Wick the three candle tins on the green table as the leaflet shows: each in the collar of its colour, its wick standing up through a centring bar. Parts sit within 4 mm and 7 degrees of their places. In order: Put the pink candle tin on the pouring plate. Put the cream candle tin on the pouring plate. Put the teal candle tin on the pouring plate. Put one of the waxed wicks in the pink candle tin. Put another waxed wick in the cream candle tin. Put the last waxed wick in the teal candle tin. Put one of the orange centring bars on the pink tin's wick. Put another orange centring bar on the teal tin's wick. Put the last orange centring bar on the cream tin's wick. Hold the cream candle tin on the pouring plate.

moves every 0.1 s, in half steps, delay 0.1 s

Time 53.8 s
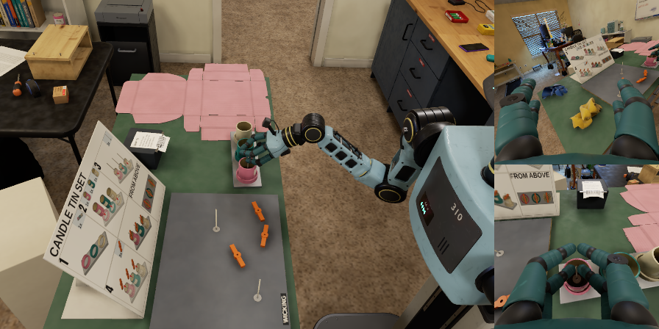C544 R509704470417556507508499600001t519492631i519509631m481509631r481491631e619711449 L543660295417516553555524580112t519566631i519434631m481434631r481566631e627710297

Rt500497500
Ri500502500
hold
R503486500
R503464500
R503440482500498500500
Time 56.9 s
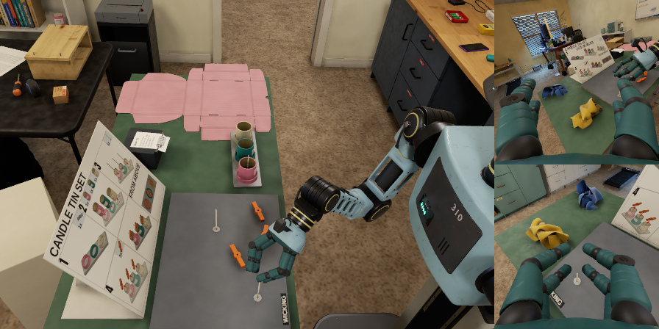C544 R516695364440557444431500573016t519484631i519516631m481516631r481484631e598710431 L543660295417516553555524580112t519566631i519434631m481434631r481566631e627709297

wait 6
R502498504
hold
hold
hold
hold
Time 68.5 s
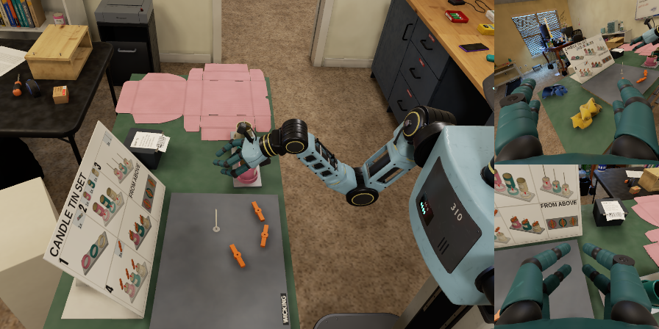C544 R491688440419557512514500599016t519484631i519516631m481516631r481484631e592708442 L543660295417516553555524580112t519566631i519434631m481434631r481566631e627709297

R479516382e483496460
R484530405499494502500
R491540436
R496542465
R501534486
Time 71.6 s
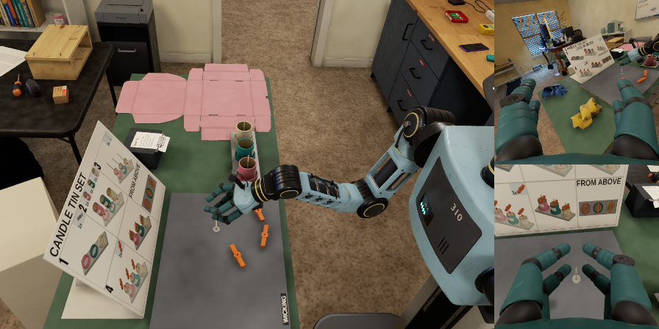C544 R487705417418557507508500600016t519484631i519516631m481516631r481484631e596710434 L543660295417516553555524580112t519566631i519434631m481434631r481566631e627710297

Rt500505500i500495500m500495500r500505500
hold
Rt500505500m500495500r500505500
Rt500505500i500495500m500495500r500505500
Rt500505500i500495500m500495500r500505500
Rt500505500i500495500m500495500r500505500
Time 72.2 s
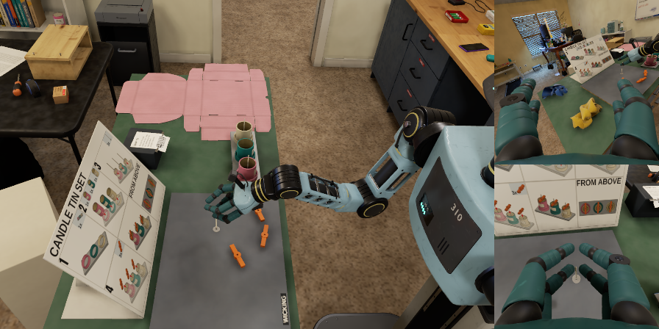C544 R487705417418557507508500600005t519490631i519511631m481511631r481489631e596710434 L543660295417516553555524580112t519566631i519434631m481434631r481566631e627710297

Rt500505500i500495500m500495500r500505500
Rt500501499i500499499m500498499r500502499
R503488502t500501499i500498499m500497498r500504498
R502466504
R507444520500502500500e476492509
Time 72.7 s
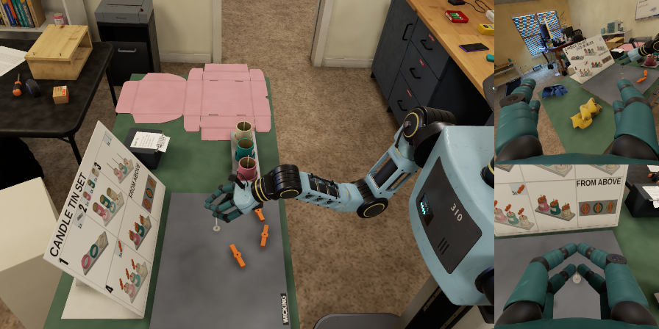C544 R487704417418557507508500600000t519494631i519508631m481508631r481492631e596710434 L543660295417516553555524580112t519566631i519434631m481434631r481566631e627710297

R516430549500506500500
R523432582500512500500i500498499
R530444607500516500500
R533456622500520500500
R537468630500522500500i500498499e512500541
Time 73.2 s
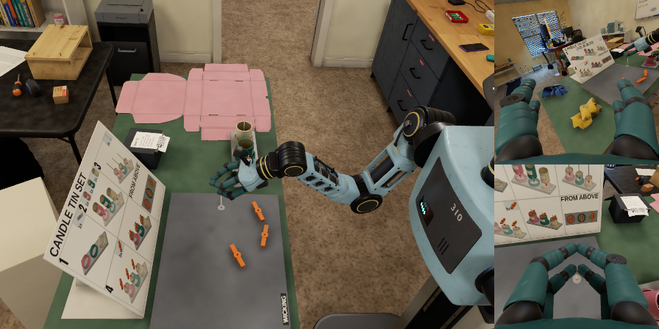C544 R490692429418557511514500599000t519494631i519507631m481508631r481492631e593708437 L543660295417516553555524580112t519566631i519434631m481434631r481566631e627710297

R538474633502524501500e515500544
R538476636503524500500e515498544
R538478633503524500500e513496540
R538478633503524500500e511496538
R538478633502524501500e508494539
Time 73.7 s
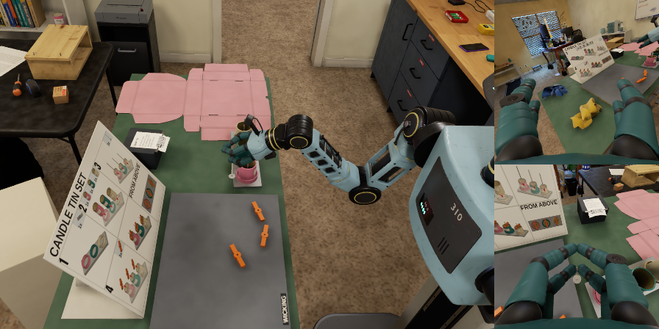C544 R497687455421557524528500596000t519494631i519507631m481508631r481492631e596708445 L543660295417516553555524580112t519566631i519434631m481434631r481566631e627709297

R538476633500524500500e507494538
R539476632500524500500e504490538
R537478628502524501500
R534486618502520501500
R530500600503514500500
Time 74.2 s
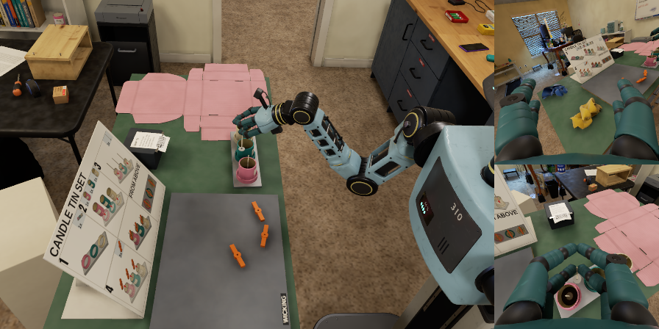C544 R503683479425557534541500591000t519494631i519507631m481508631r481492631e597707452 L543660295417516553555524580112t519566631i519434631m481434631r481566631e627709297

R522512574
R515524544
R509524522500504500500
hold
hold
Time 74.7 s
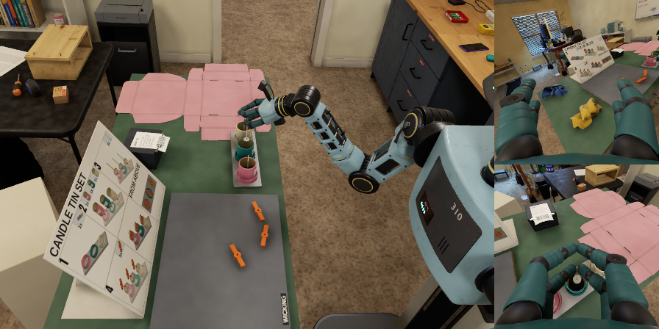C544 R507685493427556539547499588000t519494631i519507631m481508631r481492631e600707455 L543660295417516553555524580112t519566631i519434631m481434631r481566631e627709297

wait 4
R501498498
hold
hold
R501498498
R502508497
R501522496
R501540496
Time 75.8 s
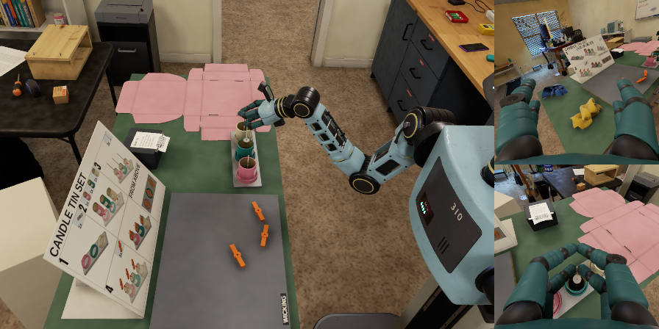C544 R507686493428556540548499588000t519494631i519507631m481508631r481492631e601707454 L543660295417516553555524580112t519566631i519434631m481434631r481566631e627709297

R500558497502500501500e536512485
R501566498
R501568498
R503558500
R503546500
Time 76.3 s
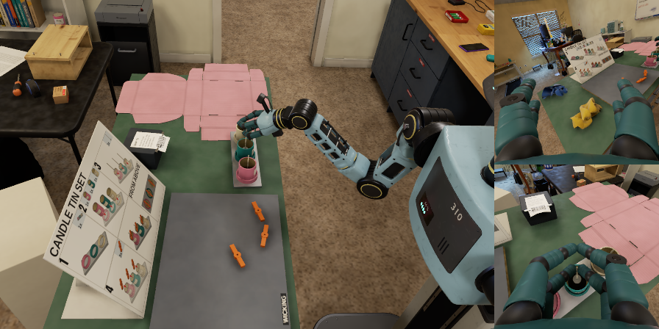C544 R507696493427556540548499588000t519494631i519507631m481508631r481492631e607709451 L543660295417516553555524580112t519566631i519434631m481434631r481566631e627709297

R503528500
R503516500
hold
hold
hold
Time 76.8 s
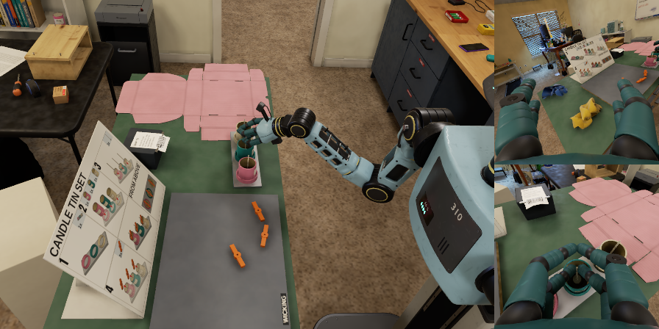C544 R507703493427556540548499588000t519494631i519507631m481508631r481492631e610710449 L543660295417516553555524580112t519566631i519434631m481434631r481566631e627709297

hold
Rt500500499i500500499m500498499r500501499
Rt500493500i500506500m500505500r500495500
Rt500486500i500513500m500512500r500488500
Rt500485501i500514501m500514500r500486500
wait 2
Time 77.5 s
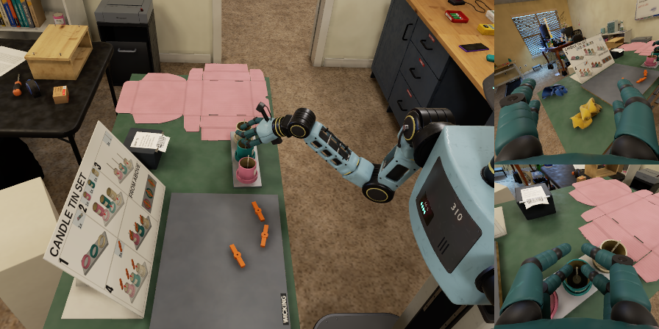C544 R507703493427556540548499588018t519482631i519517631m481517631r481484631e610710449 L543660295417516553555524580112t519566631i519434631m481434631r481566631e627709297

Rm500502500
hold
R503486500
R503462500
R506442482500498500500
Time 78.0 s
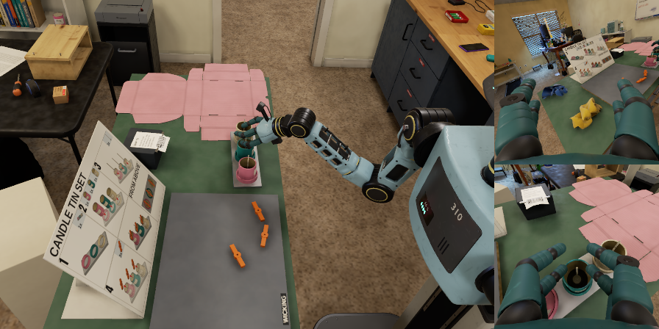C544 R507703493427556540548499588028t519478631i519522631m481522631r481478631e610710449 L543660295417516553555524580112t519566631i519434631m481434631r481566631e627709297

R510430450500494500500e478496506
R515438424500484500500e492500501
R518460409498470499500e512502501
R517482408498458499500e526502505
R515498414497450498500
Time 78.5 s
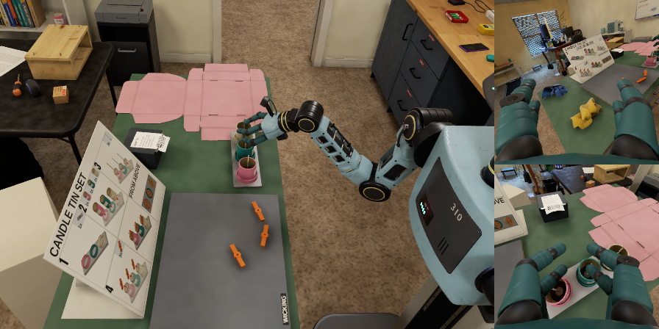C544 R509692481424556533539499592028t519478631i519522631m481522631r481478631e607710450 L543660295417516553555524580112t519566631i519434631m481434631r481566631e627710296

R516506419497446498500
R514510421498446496500
R516512422500446497500
R515514424500446497500
R515514424500444497500
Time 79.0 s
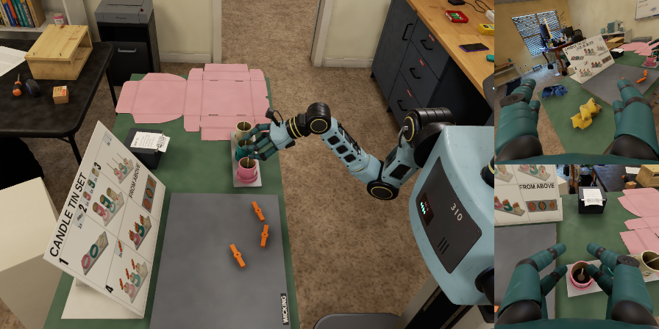C544 R511693465419558505506499600028t519477631i519522631m481522631r481477631e614710452 L543660295417516553555524580112t519566631i519434631m481434631r481566631e627710296

R515516424498444496500
R515516424498444496500
R515516424497444498500
R515514424500444497500
R515514424500446497500
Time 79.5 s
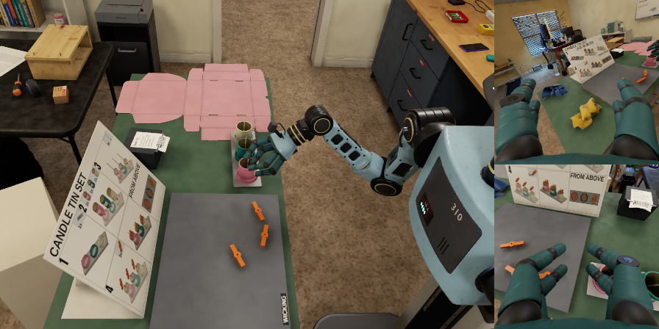C544 R514696449423559476469499595028t519477631i519522631m481522631r481477631e617709455 L543660295417516553555524580112t519566631i519434631m481434631r481566631e627710296

R515514424500446497500
R515514424500446497500
R516516422500444497500
R516516422501444498500
R516514422501444498500
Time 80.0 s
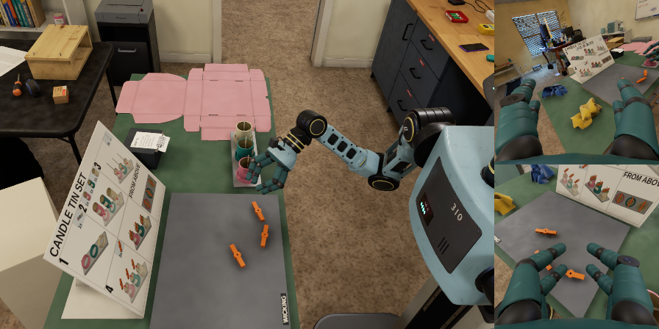C544 R517699433438561451437499578028t519477631i519522631m481522631r481478631e615708458 L543660295417516553555524580112t519566631i519434631m481434631r481566631e627710296

R515514424501446498500
R514518421500446497500
R515524416500448497500
R517534418501456498500
R515544426501470498500
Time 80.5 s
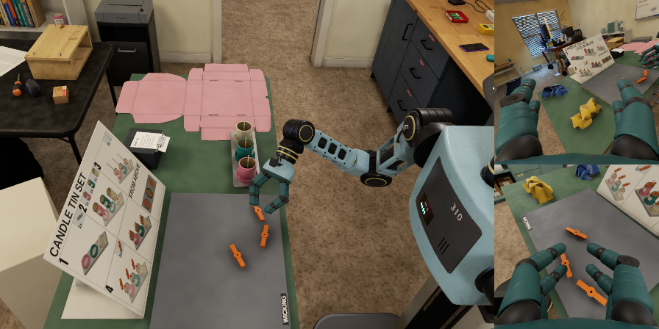C544 R520703417460562433414500551028t519477631i519522631m481522631r481478631e609707460 L543660295417516553555524580112t519566631i519434631m481434631r481566631e627710296

R514550445
R510548467500492500500
R506538485
hold
hold
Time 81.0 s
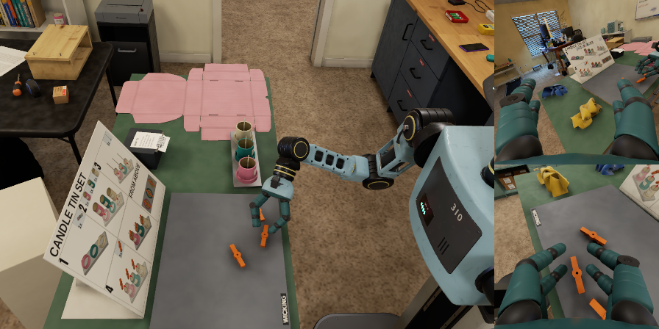C544 R522712408468563429409500541028t519477631i519522631m481522631r481478631e609707458 L543660295417516553555524580112t519566631i519434631m481434631r481566631e627710296

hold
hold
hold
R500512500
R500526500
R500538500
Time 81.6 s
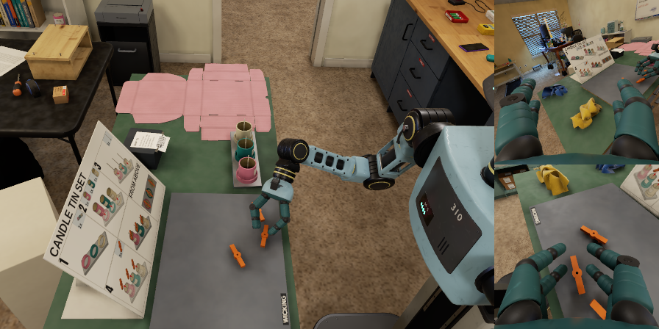C544 R522713408468563429409500541028t519477631i519522631m481522631r481478631e609708458 L543660295417516553555524580112t519566631i519434631m481434631r481566631e627710296

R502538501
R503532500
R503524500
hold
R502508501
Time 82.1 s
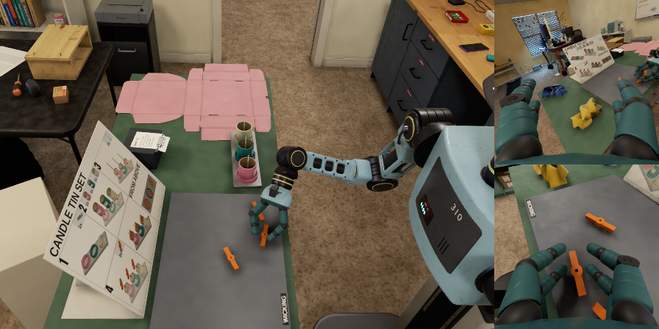C544 R522720408468563429409500541028t519477631i519522631m481522631r481478631e611708457 L543660295417516553555524580112t519566631i519434631m481434631r481566631e627710296

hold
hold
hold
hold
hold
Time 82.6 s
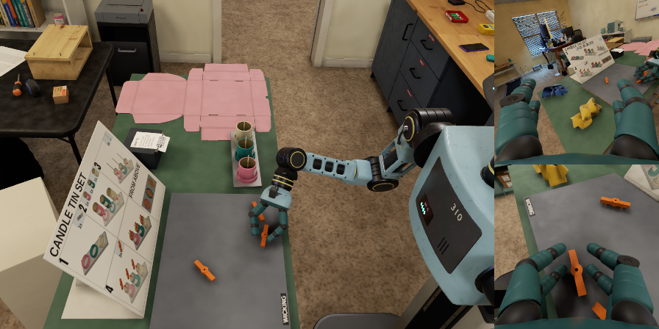C544 R522721408468563429409500541028t519477631i519522631m481522631r481478631e612708457 L543660295417516553555524580112t519566631i519434631m481434631r481566631e627710296

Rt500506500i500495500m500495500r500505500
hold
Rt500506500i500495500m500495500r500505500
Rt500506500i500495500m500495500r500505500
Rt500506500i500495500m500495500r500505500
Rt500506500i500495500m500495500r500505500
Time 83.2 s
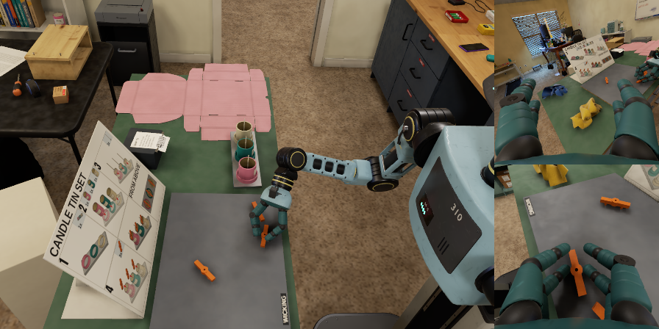C544 R522721408468563429409500541016t519484631i519517631m481517631r481483631e612708457 L543660295417516553555524580112t519566631i519434631m481434631r481566631e627710296

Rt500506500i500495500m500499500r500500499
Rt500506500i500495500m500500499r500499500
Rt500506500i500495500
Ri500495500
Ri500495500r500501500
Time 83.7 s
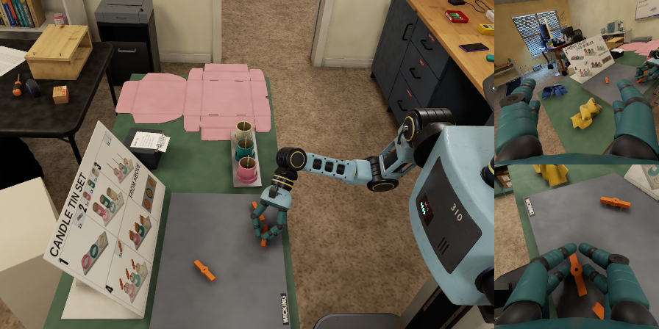C544 R522721408468563429409500541000t519494632i519510631m481516631r481483631e612708457 L543660295417516553555524580112t519566631i519434631m481434631r481566631e627710296

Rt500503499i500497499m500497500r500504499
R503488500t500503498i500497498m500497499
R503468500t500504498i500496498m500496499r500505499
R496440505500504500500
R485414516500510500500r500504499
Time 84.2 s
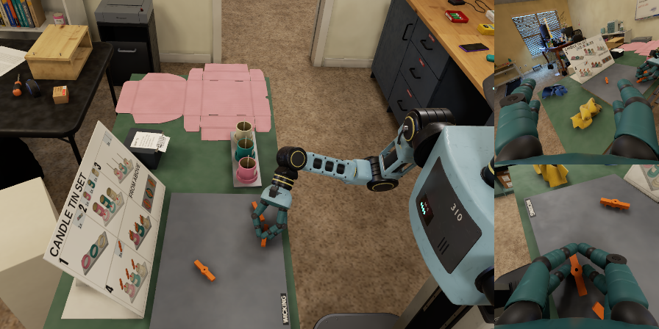C544 R522719408468563429409500541000t519496631i519509631m481515631r481484631e611708457 L543660295417516553555524580112t519566631i519434631m481434631r481566631e627710296

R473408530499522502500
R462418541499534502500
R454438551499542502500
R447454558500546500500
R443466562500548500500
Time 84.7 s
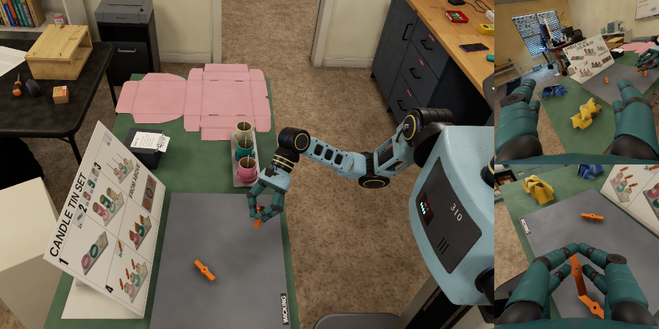C544 R516704414457563435416500555000t519496631i519508631m481515631r481485631e606707459 L543660295417516553555524580112t519566631i519434631m481434631r481566631e627710296

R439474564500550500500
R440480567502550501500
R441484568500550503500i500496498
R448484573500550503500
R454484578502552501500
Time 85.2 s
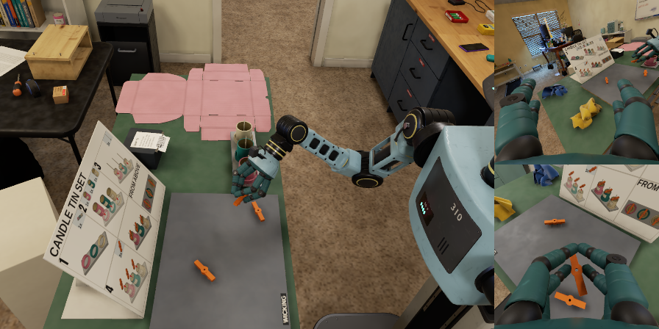C544 R505699425441563450436500577000t519496631i519508631m481515631r481485631e601706459 L543660295417516553555524580112t519566631i519434631m481434631r481566631e627710296

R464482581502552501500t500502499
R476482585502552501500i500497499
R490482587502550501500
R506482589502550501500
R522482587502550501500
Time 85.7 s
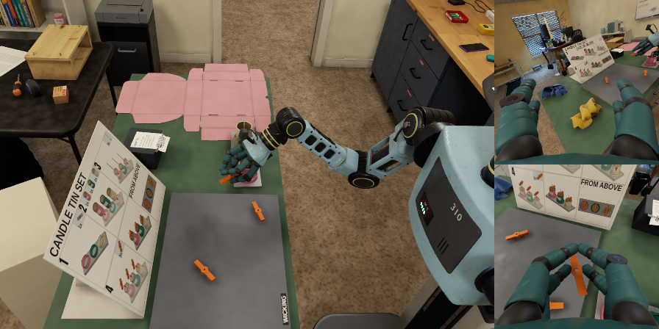C544 R496696441427563473465500594000t519496631i519509631m481515631r481485631e599706458 L543660295417516553555524580112t519566631i519434631m481434631r481566631e627710296

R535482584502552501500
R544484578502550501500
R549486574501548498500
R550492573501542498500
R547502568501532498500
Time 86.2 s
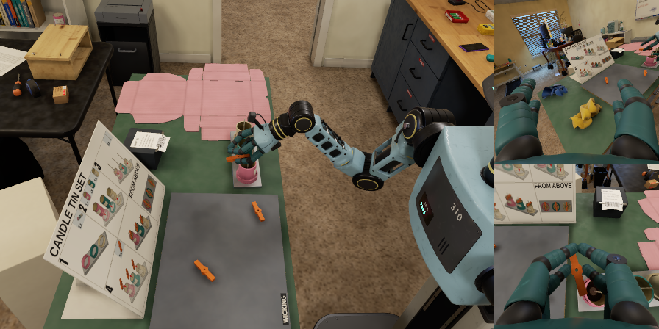C544 R502692460422562501501500600000t519496631i519509631m481515631r481485631e603707457 L543660295417516553555524580112t519566631i519434631m481434631r481566631e627710296

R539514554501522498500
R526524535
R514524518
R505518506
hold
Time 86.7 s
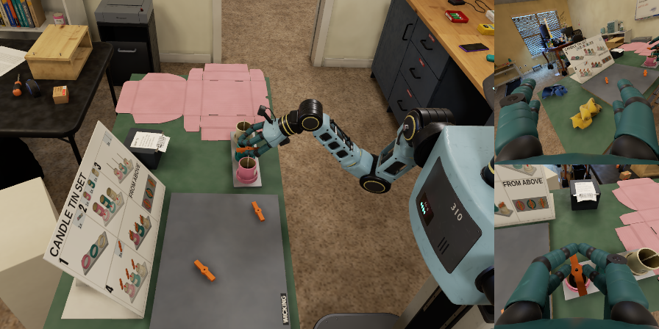C544 R508694470423563513516499599000t519496631i519509631m481515631r481485631e609708456 L543660295417516553555524580112t519566631i519434631m481434631r481566631e627710296

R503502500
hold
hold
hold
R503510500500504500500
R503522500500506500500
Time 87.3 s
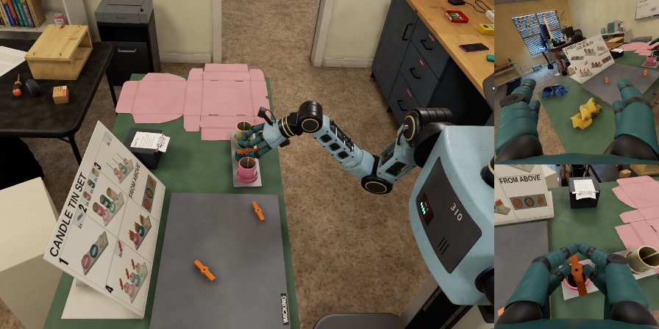C544 R508696470424563514517499599000t519496631i519509631m481515631r481485631e610708456 L543660295417516553555524580112t519566631i519434631m481434631r481566631e627710296

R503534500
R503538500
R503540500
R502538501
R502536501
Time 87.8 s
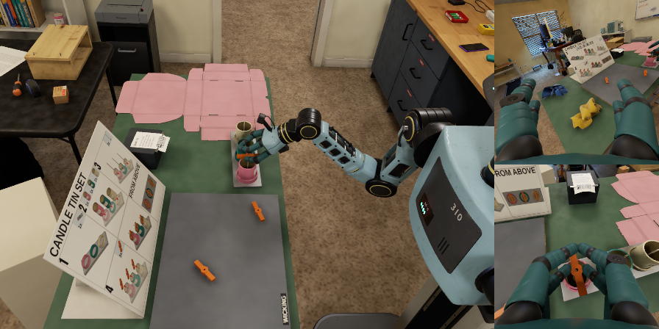C544 R508701470424563515519499598000t519496631i519509631m481515631r481485631e613710453 L543660295417516553555524580112t519566631i519434631m481434631r481566631e627710296

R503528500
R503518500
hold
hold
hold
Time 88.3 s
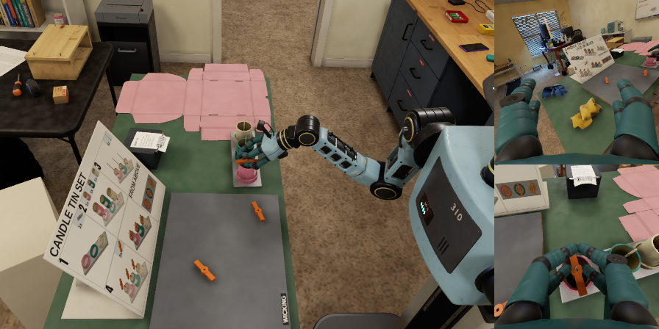C544 R508707470424563516519499598000t519496631i519509631m481515631r481485631e616710452 L543660295417516553555524580112t519566631i519434631m481434631r481566631e627710296

hold
Rt500500499i500498499m500497499r500503499
Rt500492500i500505500m500501500r500499499
Rt500484500i500512500m500506500r500494500
Rt500483500i500514500m500507500r500493500
hold
Rt500495500
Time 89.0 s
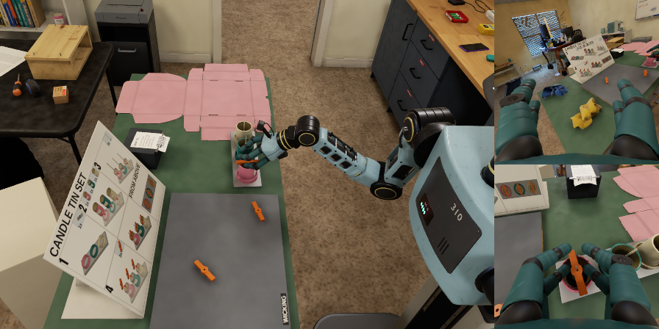C544 R508707470424563516519499598018t519482631i519517631m481519631r481481631e616710452 L543660295417516553555524580112t519566631i519434631m481434631r481566631e627710296

Ri500502500
hold
R503488500
R503466500m500502501r500498500
R499436494499504502500r500499500
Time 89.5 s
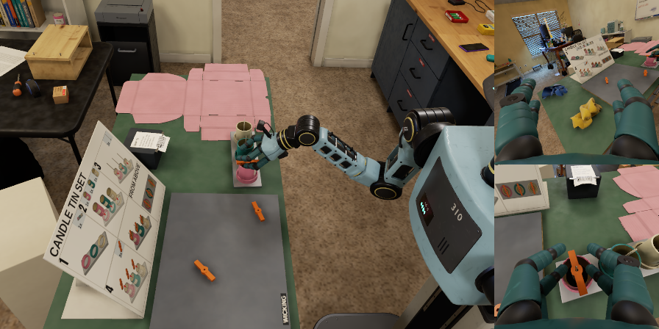C544 R508706470424563516519499598029t519477631i519522631m481522631r481478631e616710452 L543660295417516553555524580112t519566631i519434631m481434631r481566631e627710296

R495408484499510502500m500501500
R486410459499520502500e421492498
R475436426500530500500m500499500e421494476
R478472396500536500500e436500452
R495498376500540503500e462506431
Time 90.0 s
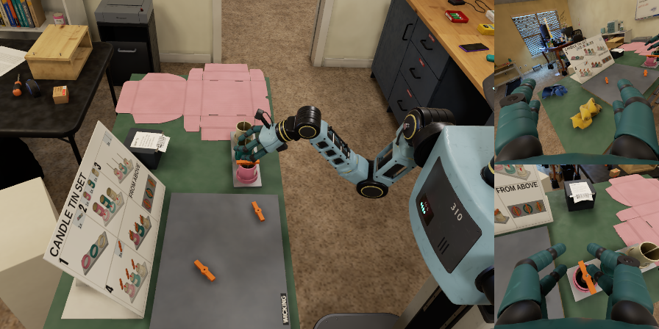C544 R506693465425563522527499596029t519477631i519522631m481523631r481477631e605709452 L543660295417516553555524580112t519566631i519434631m481434631r481566631e627710296

R523514372500540503500e489512424
R551520376500542503500e511512426
R563536390500540503500e528512433
R562556407500538503500e542512444
R549576432499530502500e549510462
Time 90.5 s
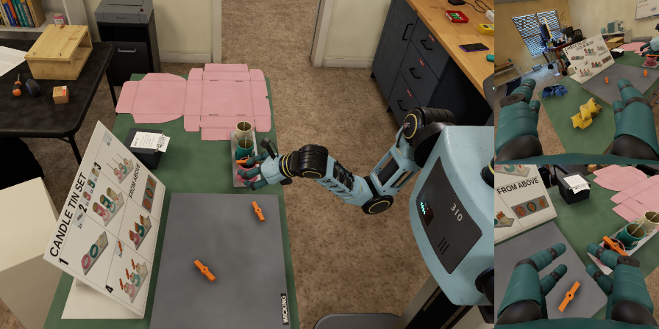C544 R512696440435562544555500583029t519477631i519522631m481522631r481477631e602711438 L543660295417516553555524580112t519566631i519434631m481434631r481566631e627709297

R532584457500520500500
R518578479
R509562492
R506542499
R503522502
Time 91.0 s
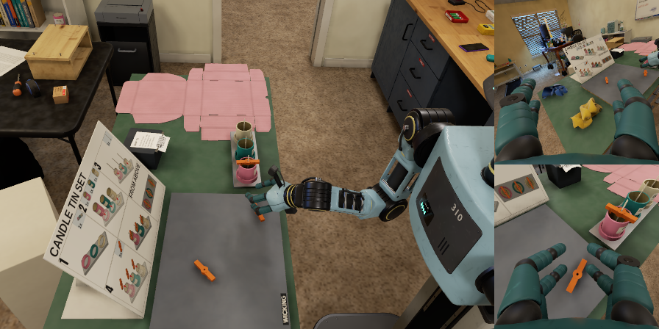C544 R517711432440561551564500577029t519477631i519522631m481522631r481477631e611712434 L543660295417516553555524580112t519566631i519434631m481434631r481566631e627710296

hold
hold
hold
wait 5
R502512504
R502526504
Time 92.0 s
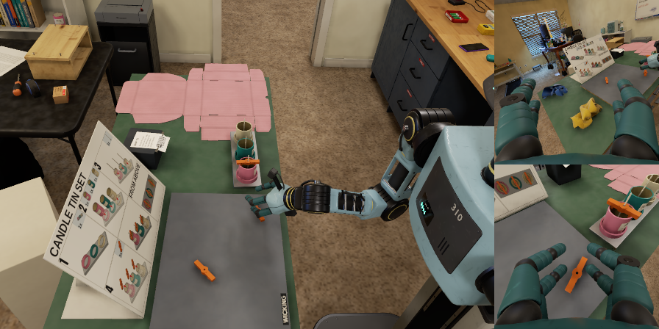C544 R517713433440562551564500577029t519477631i519522631m481522631r481477631e612712434 L543660295417516553555524580112t519566631i519434631m481434631r481566631e627710297

R502536504
R503538502499500502500
R503532502
R502524501e507500510
R502514501
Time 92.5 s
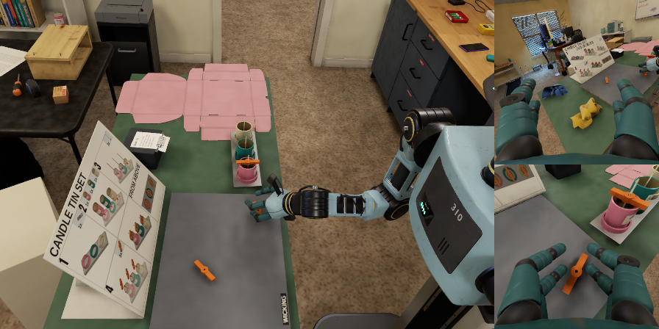C544 R517718433440562551564500577029t519477631i519522631m481522631r481477631e615712435 L543660295417516553555524580112t519566631i519434631m481434631r481566631e627710297

R502508501
R502504501
hold
hold
hold
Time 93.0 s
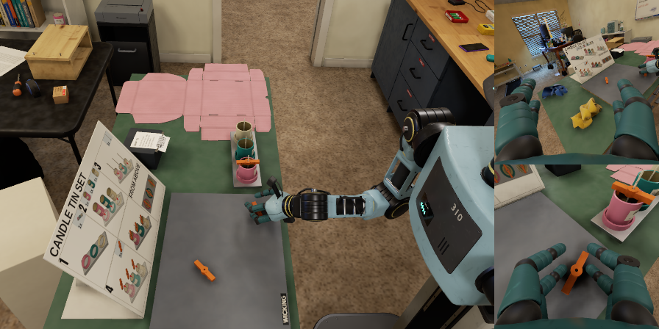C544 R517721433439562551564500577029t519477631i519522631m481522631r481477631e615712436 L543660295417516553555524580112t519566631i519434631m481434631r481566631e627710296

Rt500505500i500495500m500494500r500505500
hold
Rt500505500i500495500m500494500r500505500
Rt500505500i500495500m500494500r500505500
Rt500505500i500495500m500494500r500505500
Rt500505500i500495500m500494500r500505500
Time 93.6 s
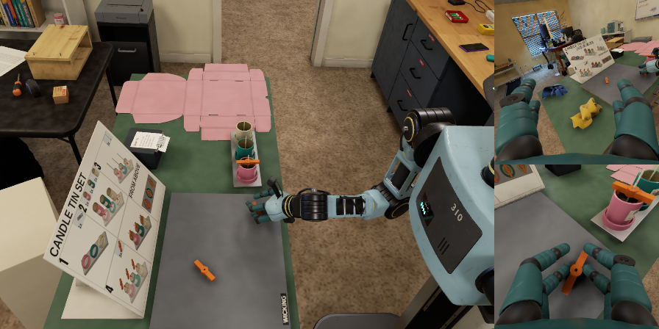C544 R517721433440562551564500577016t519484631i519516631m481515631r481483631e615712436 L543660295417516553555524580112t519566631i519434631m481434631r481566631e627710296

Rt500505500i500495500m500499500r500501500
Rt500505500i500495500m500500499r500500499
Rt500505500i500495500r500500499
Rt500505500i500495500
Rt500505500i500495500
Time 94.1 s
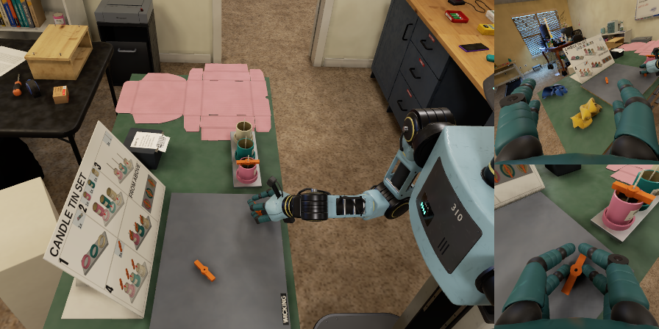C544 R517721433440562551564500577002t519492631i519510631m481515632r481483631e615712436 L543660295417516553555524580112t519566631i519434631m481434631r481566631e627710296

Rt500501499i500499499m500497499r500502499
R502496501t500501499i500498499m500495499r500504499
R502476501t500502499i500496498m500494499r500505499
R500452503
R491422516500492500500
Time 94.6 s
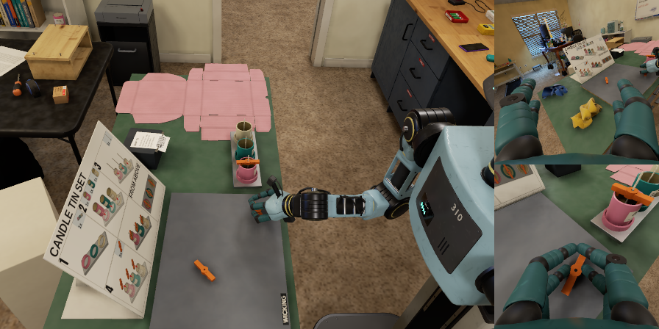C544 R517719433440562551564500577000t519494631i519507631m481514631r481483631e615712436 L543660295417516553555524580112t519566631i519434631m481434631r481566631e627710296

R480406530500482500500e459496514
R467412548500470500500e460494537
R457428560500460500500
R450446570500452500500
R448460573502448501500
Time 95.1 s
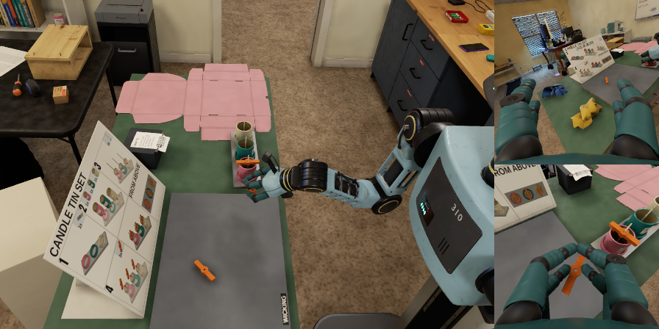C544 R511704440433562540551500586000t519494631i519507631m481514632r481483631e608712439 L543660295417516553555524580112t519566631i519434631m481434631r481566631e627710297

R445470576502448501500
R446476579500448503500e486476582
R446480582499448502500
R450480587499448502500
R457482590499448502500
